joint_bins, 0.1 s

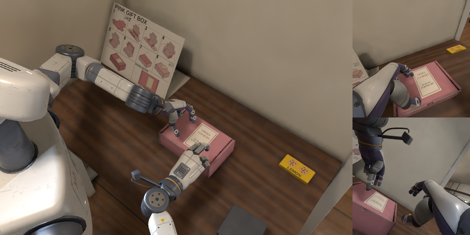R joints 38 32 -79 125 -36 -59 78, 479 40 935, 66 35 -67, 60 30 74, 62, tips 15 8 124, 24 85 125, 7 86 125, -10 40 66, -21 39 59. L joints 39 58 -58 129 24 -75 102, 500 198 894, 19 -36 -91, -89 -46 0, 66, tips 15 -8 124, 24 -86 126, 5 -93 126, -10 -40 66, -21 -39 60. Torso joints 690. Base. Camera 209 -458 1866, 23 57 -79, 92 -38 -1

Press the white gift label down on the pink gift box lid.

128 128 128 128 128 128 128 165 128 128 128 128 128 128 128 128 128 128 128 128 128 128 128 127 130 129 130 129 129 128 168 128 128 128 128 128 128 128 128 128 128 128 128 128 128 128 128 128 128 128
